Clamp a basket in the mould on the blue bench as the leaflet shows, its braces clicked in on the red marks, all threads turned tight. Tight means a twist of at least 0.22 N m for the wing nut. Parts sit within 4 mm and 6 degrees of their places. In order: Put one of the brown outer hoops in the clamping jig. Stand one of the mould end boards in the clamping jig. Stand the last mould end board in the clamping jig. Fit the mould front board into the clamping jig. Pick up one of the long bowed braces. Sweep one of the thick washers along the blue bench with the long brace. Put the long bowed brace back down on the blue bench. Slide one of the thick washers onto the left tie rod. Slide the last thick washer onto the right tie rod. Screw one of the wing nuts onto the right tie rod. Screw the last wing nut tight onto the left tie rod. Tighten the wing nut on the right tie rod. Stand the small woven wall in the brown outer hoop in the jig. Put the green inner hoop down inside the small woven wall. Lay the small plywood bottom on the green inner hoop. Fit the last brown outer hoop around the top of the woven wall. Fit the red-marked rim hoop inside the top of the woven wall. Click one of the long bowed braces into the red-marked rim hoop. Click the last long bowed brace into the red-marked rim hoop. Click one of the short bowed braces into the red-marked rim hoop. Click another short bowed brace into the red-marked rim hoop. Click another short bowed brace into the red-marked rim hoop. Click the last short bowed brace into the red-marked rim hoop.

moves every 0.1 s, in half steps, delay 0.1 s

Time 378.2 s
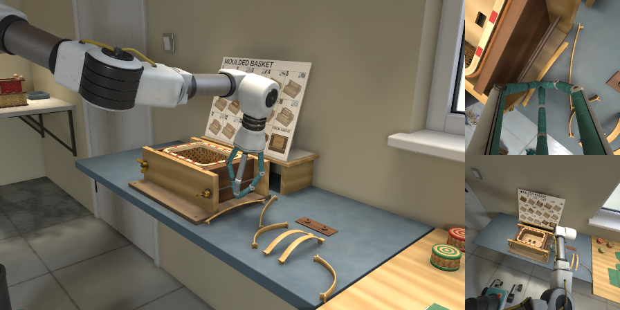C516 R504601507484597517570524433002t500488698i505501699m495501699e443518439

R494372503501444489500t500502501
R483382534501428486500t500503500
R464408570499418484500t500505500
R454438587498422486500e518498553
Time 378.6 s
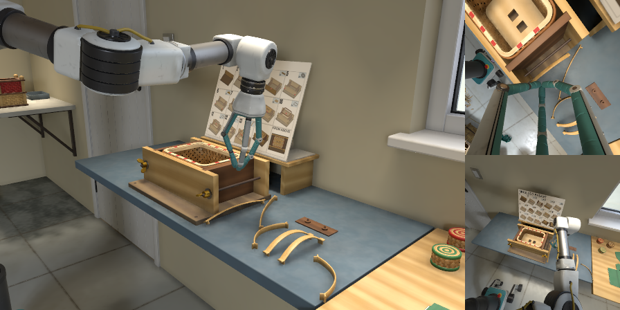C516 R504580508486598513590518461001t500490699i505502701m495502701e445510436

R465468566498448491500t500504500
R481486533t500502499i496498498m504498498
Rt500505498i491496496m509496496
hold
